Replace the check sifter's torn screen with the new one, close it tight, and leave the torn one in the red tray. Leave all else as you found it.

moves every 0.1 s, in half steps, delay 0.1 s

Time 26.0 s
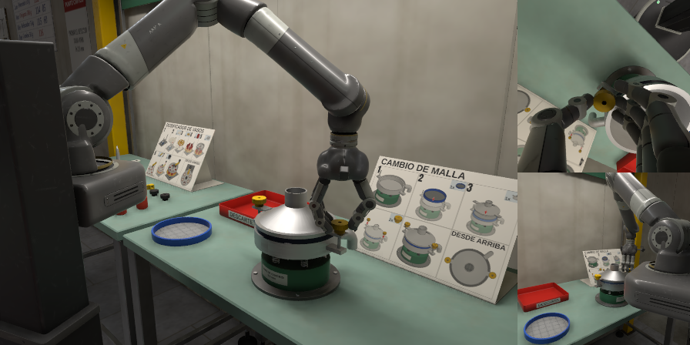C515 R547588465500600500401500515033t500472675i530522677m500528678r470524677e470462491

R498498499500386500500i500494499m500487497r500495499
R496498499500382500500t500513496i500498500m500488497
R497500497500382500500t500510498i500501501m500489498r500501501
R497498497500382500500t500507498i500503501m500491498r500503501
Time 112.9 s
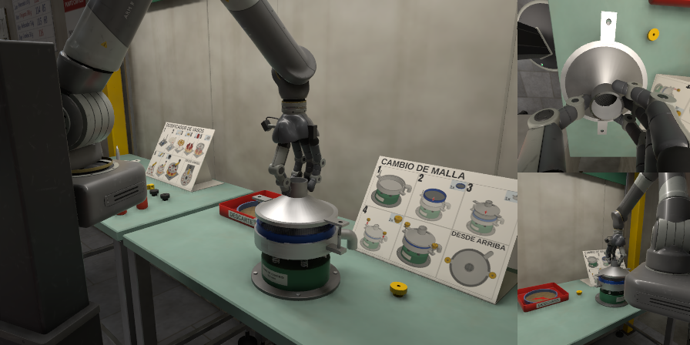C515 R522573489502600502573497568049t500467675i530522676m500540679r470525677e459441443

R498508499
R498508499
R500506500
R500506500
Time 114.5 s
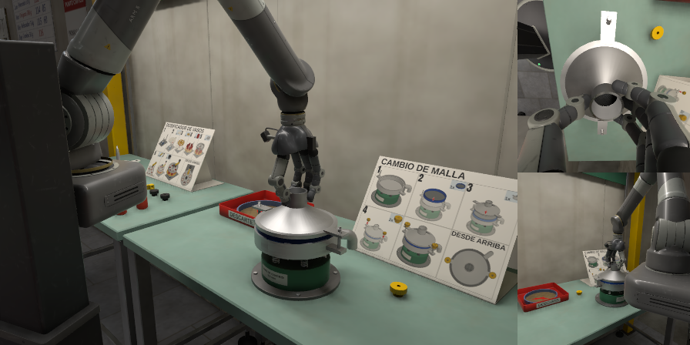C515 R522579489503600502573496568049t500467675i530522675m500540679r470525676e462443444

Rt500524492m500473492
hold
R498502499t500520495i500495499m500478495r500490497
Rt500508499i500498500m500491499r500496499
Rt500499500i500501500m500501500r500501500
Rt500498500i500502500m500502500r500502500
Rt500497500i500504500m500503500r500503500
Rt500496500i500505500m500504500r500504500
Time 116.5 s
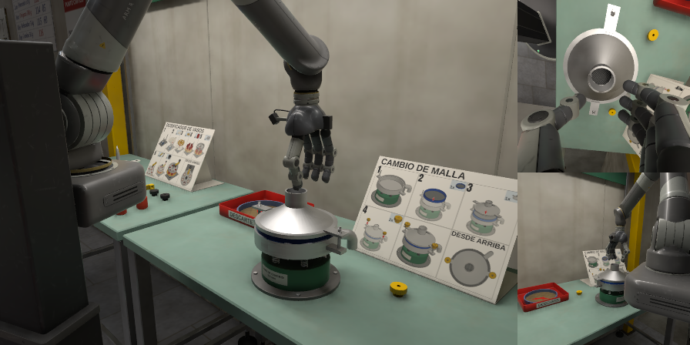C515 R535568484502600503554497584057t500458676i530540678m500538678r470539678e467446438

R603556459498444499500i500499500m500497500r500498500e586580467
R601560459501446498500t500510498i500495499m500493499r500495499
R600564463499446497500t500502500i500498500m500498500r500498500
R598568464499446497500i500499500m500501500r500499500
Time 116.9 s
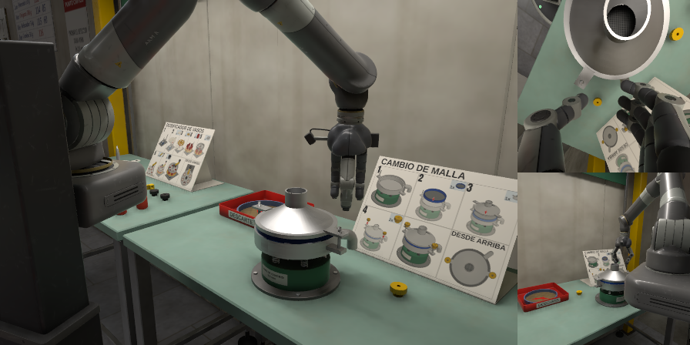C515 R558580475500600502513498599046t500464675i530535678m500534678r470535678e485465432

R593574465499448497500r500502500
R580586467499456497500m500502500
R567598475499464497500r500501500
R550606482497474497500
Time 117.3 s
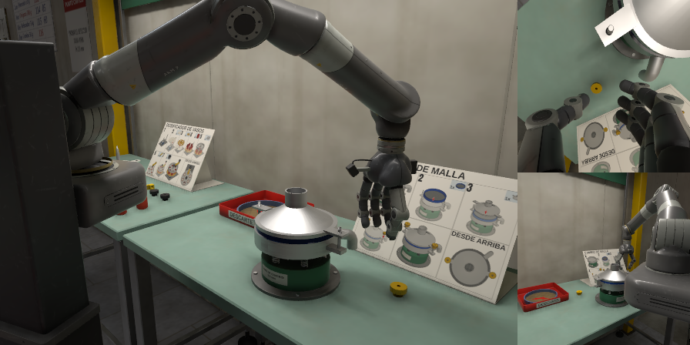C515 R577598468498600502477498597049t500463675i530535678m500535678r470536678e498487433

R531604489497484497500e528582505
R514584494499492496500
R507558498499496496500
R502532501
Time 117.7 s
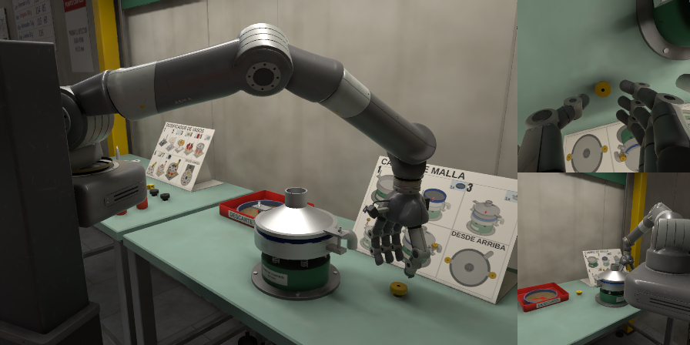C515 R583618465499600500466499594049t500463675i530535678m500536678r470536678e503502434

R499518502
hold
hold
R500500500
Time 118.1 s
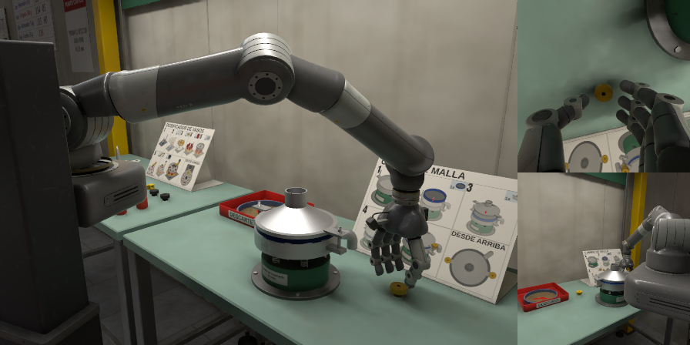C515 R583621465500600500466500594049t500463675i530535678m500536678r470536678e503503434

hold
R500502500t500501500i500499500m500499500r500498500
R500516500t500502500m500498500r500499500
R502534501i500498500m500497500r500498500
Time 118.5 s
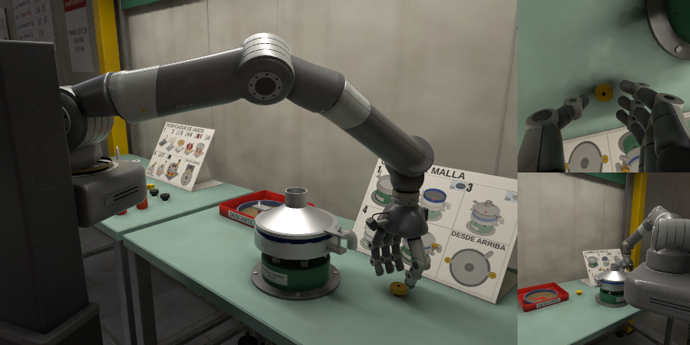C515 R583623465500600500466500594048t500463675i530535678m500535678r470535678e503504434

R500542500t500510500i500490500m500489500r500490500
R500536500t500502500i500499500m500499500r500499500
R500520500t500501500i500499500m500498500r500499500
R500506500t500499500i500495500m500499500r500495500
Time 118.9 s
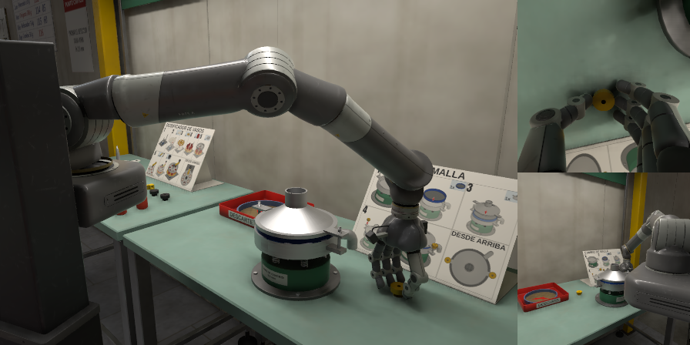C515 R583630465500600500466500594040t500468676i530531678m500530678r470531678e505509436

Ri500495500m500499500r500495500
Ri500495500
R500500500t500501500i500499500m500498500r500500499
Rt500506499i500498499m500496499r500498499
Rt500504500i500498500m500495500r500498500
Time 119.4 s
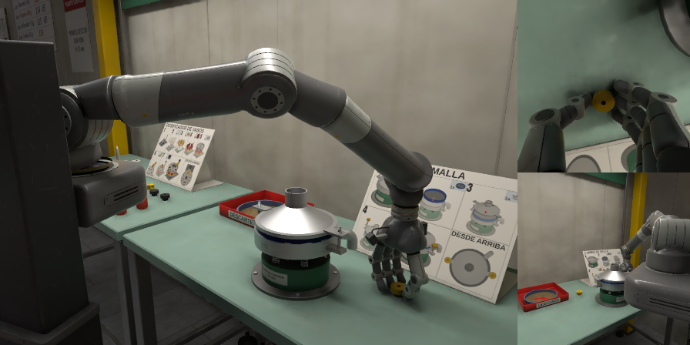C515 R583630465500600500466500594038t500468676i530526678m500529678r470526677e505509435

Rt500499500i500497500m500499500r500497501
Rt500499501i500501501r500501501
Rt500504499i500499500m500497499r500500499
Rt500510498i500498499m500495499r500498499
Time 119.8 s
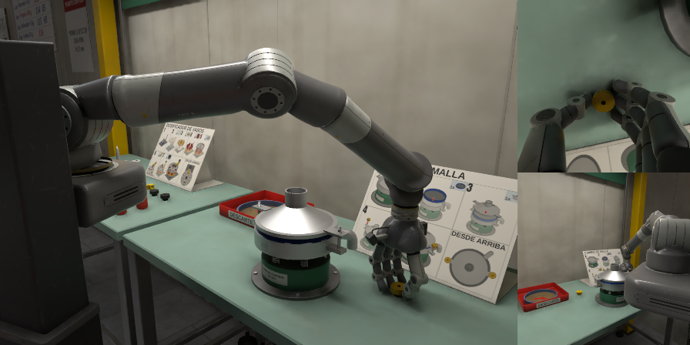C515 R583630465500600500466500594037t500468676i530524678m500528678r470525678e505509435

Rt500513496i500495498m500494498r500496498
Rt500511497m500493498r500497499
Rt500510497i500496499m500490497r500496499
Rt500508498m500488497
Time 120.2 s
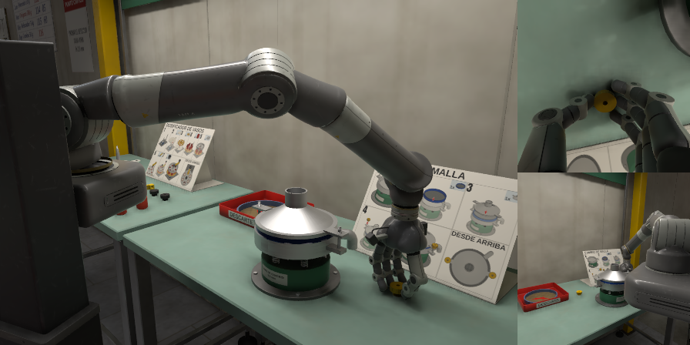C515 R583630465500600500466500594034t500473675i530520676m500530679r470522676e505509435

Rr500498500
Rm500487497
Ri500499500
R500492500
R500472500500498500500
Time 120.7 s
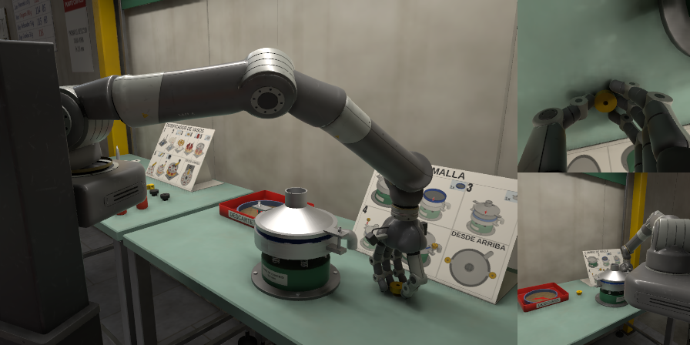C515 R583630465500600500466500594033t500473675i530518676m500530679r470520676e505509435

R500446500500492500500
R498418499500482500500
R494402500500472500500e484438484
R489396501500468500500e479436481
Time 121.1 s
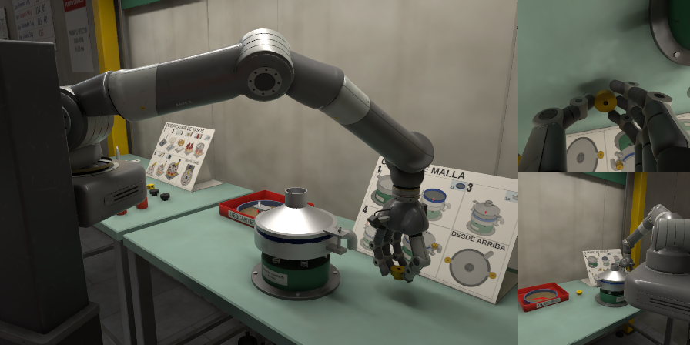C515 R583614465501600500454500589033t500473675i530518676m500530679r470520676e502497433

R484396499499468502500
R475398500499468502500
R460404500499468502500
R439416500499468502500
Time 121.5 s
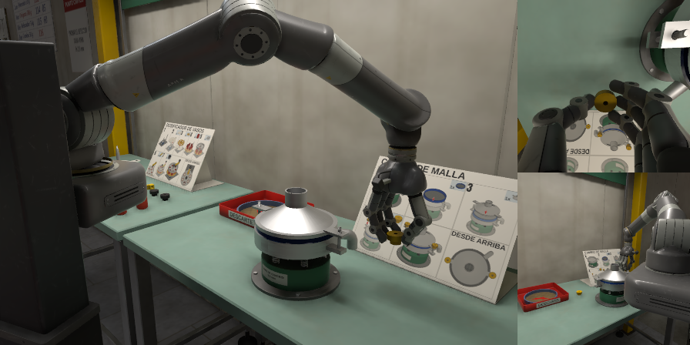C515 R577591465501600500433501575033t500473675i530518676m500530679r470520676e494481429

R425430499499468502500
R418440501501466503500e446430466
R416450501501464503500e445438468
R421466498499464502500e449450475
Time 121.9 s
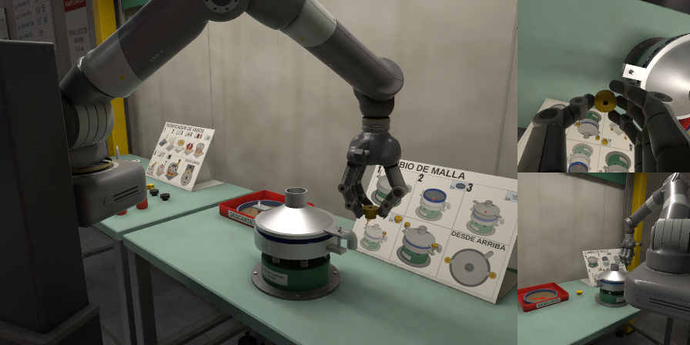C515 R560578465501600500416501555033t500473675i530518676m500530679r470520676e482464422

R430488501499464502500
R447512502501466503500
R465532499501470503500
R482540498499480502500
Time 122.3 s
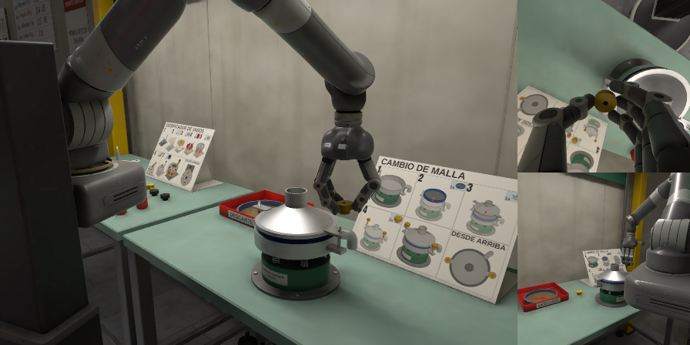C515 R548579465501600500405501532033t500473675i530518676m500530679r470520676e476460419

R494534500499490502500
R497518501
hold
hold
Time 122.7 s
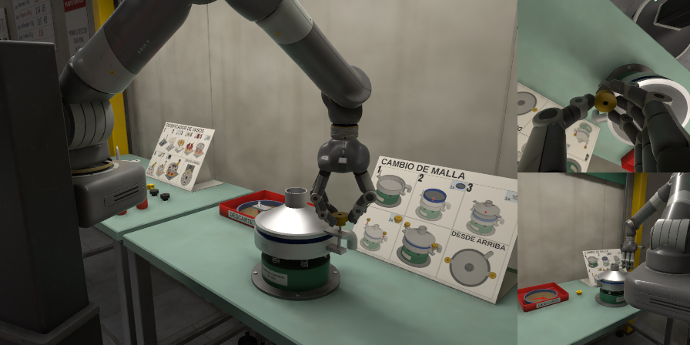C515 R547584465500600500404500527033t500473675i530518676m500530679r470520676e478462418

hold
hold
R502506501
R501510503
R499512502m500486496r500499500
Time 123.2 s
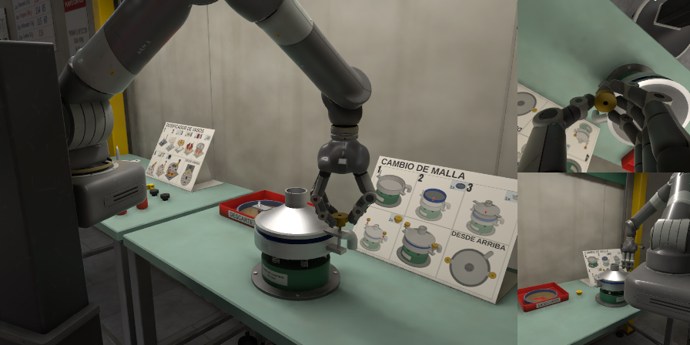C515 R547585465500600500404500527033t500473675i530518676m500530679r470520676e478463418

R500510500
R501510498
R501510498
R500510500
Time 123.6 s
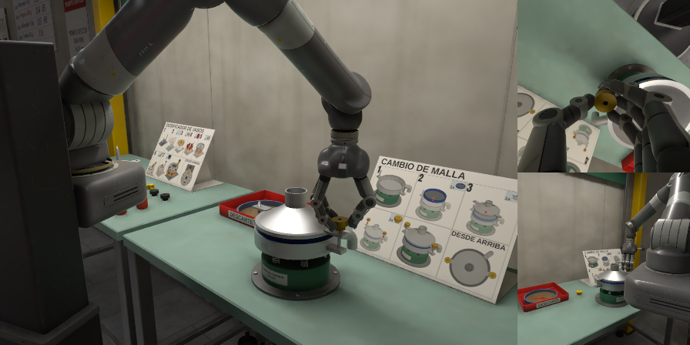C515 R547588465500600500404500527033t500474675i530518676m500530679r470519676e479464418

hold
hold
hold
R498502499500544500500t500511497i500498500m500485496r500498500e495474541
R500502500500590500500t500519493i500494498m500481494r500494498
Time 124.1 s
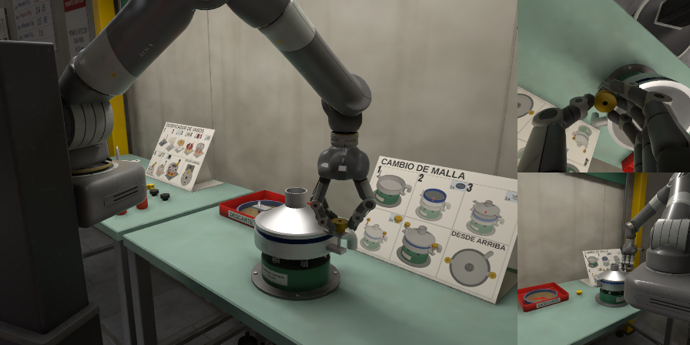C515 R547588465500600500405499532033t500473675i530518676m500529678r470519676e479462422

R499500502498606499500t500522492i500493498m500480494r500493498
R500500500500606500500
R499500502500606500500t500520493
R499500504498606499500t500516494i500500501m500481495r500500501
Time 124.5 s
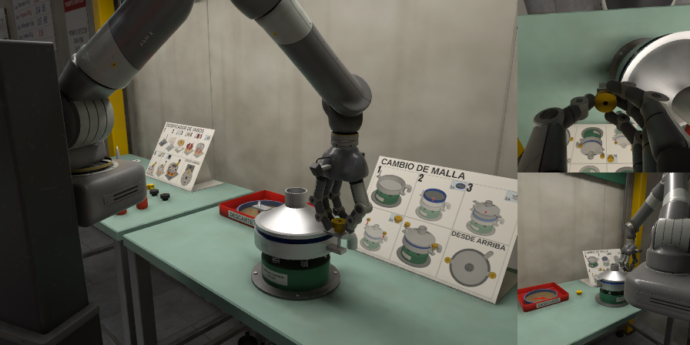C515 R547588465499600500457499590032t500475675i530511674m500530678r470512674e478458430

R500500506498606499500t500512496i500502501m500483496r500503501
R501500504501606498500t500510497i500503501m500484496r500504501
R503500505501608498500t500509498i500504501m500486497r500504501
R503498505498610499500t500509498m500484497r500503501
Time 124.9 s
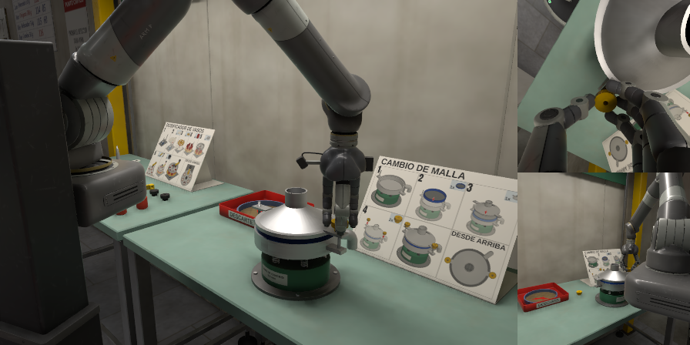C515 R546588465500600501536499593033t500474675i530513675m500530678r470515675e477455438

R505500504498610499500
R503500503500610500500t500510497m500486497
R504500501500610500500t500510497i500502501m500488497
R504500501500612500500t500509497m500489497r500502501e496498532
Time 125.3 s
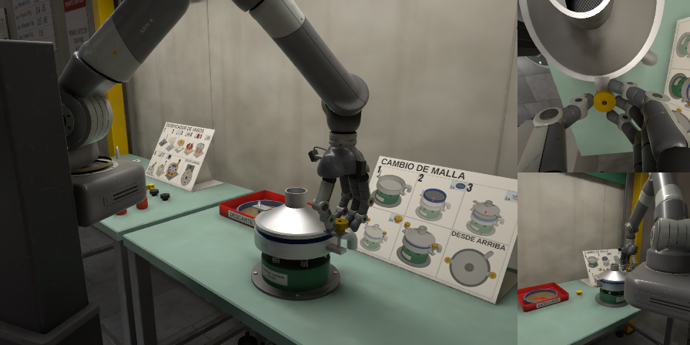C515 R546588465500600500594500535033t500472676i530515676m500528679r470517676e476453447

R504500501501612498500
R503500499501612498500t500509497i500501500
R503500499498612499500
R504500499498612499500t500510497m500489497
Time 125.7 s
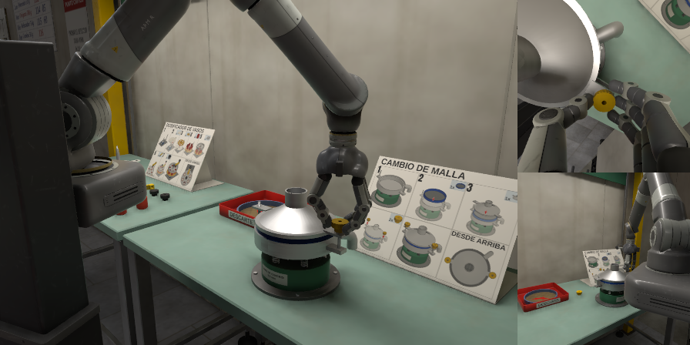C515 R546588466500600500587500452033t500472676i530517677m500528679r470518677e474452455

R503500499500614500500t500511497i500499500m500488497r500499500e497500535
R503500499500616500500t500512496r500499499
R503500499500618500500t500510497m500489497
R501500498498616499500t500504499m500496499
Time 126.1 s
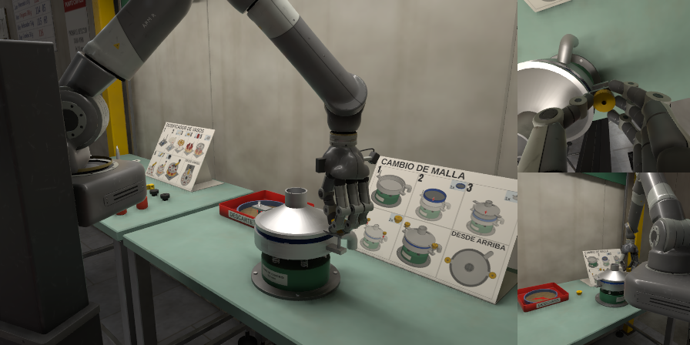C515 R546588466499600500518501402033t500472676i530516677m500528679r470518677e473453463

R501500498498616499500t500499500i500501500m500501500r500502501e494506540
R501500498500616500500t500498500i500503500m500502500r500503501
R501500498500610500500t500497500i500505500m500503500r500505501
R500500500498536499500t500496500i500506500m500504500r500505500
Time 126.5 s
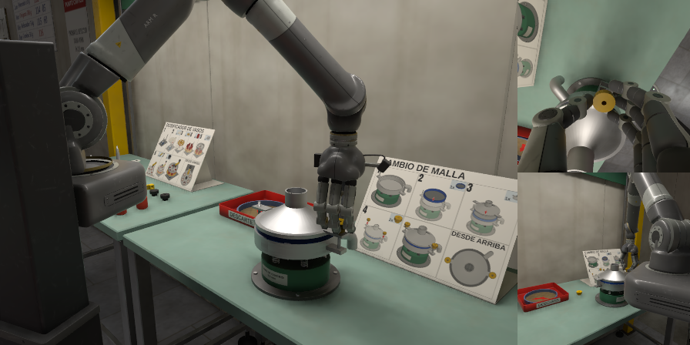C515 R547588465500600501434500424037t500469676i530518677m500529679r470519677e472454473

R500500500498442499500t500492500i500513501m500507500r500513501
R499498497500394500500t500494499i500513501m500504499
R501498498502382501500t500497499i500510501m500502499e506490449
R499500502500382500500m500499499r500505500
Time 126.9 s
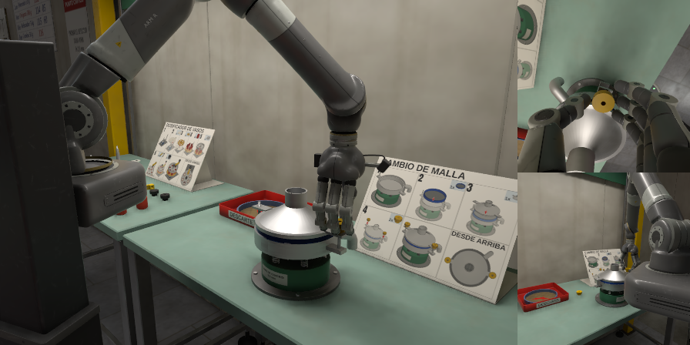C515 R546588465500600500472500404049t500463676i530530677m500535678r470531678e473453466

R499500502500384500500t500501500
R499500502500384500500i500501500
R501498498502384501500i500501500
R501500498502386501500e506500454
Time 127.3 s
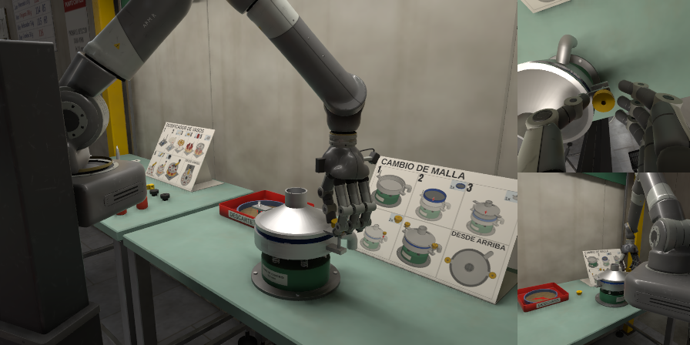C515 R547588466500600500558500419048t500464676i530533678m500534678r470534678e474452457

R500500500500390500500
R500500500500390500500
R499500502500390500500
R500500500500390500500e505506458
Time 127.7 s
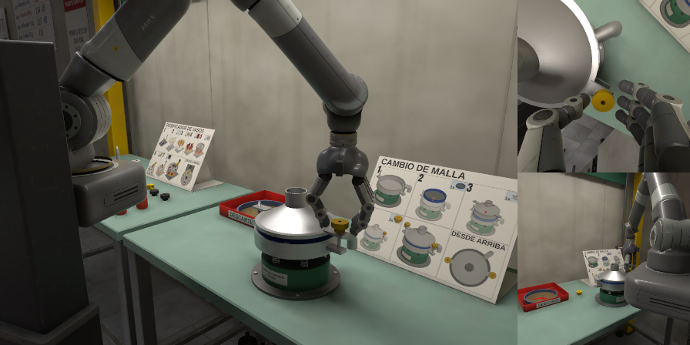C515 R547588465500600500600500491047t500464676i530534678m500534678r470534678e475453449

R498500499500390500500
R499500497500390500500
R500500500500390500500
R500500500499392502500
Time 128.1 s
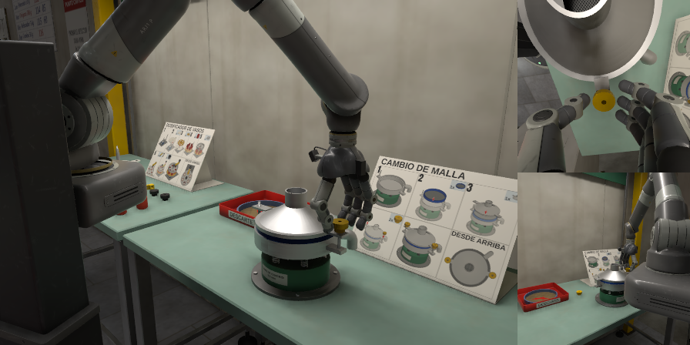C515 R546588465501600500572500570047t500464676i530534678m500534678r470534678e476454441

R500500500499394502500
R500500500500394500500e506512462
R500500500500396500500
R500500500500394500500
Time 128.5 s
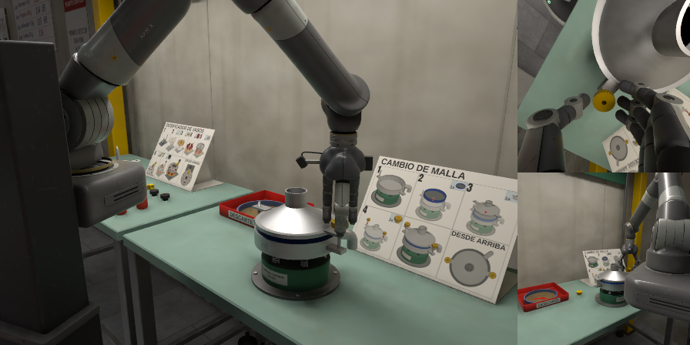C515 R546588465500600500497500600047t500464676i530534678m500534678r470534678e477456433

R500500500500394500500
R500500500500396500500t500502500i500498500m500498500r500498500
R500500500500398500500t500505500i500496500m500495500r500496500
R500500500500398500500i500496500e507520458
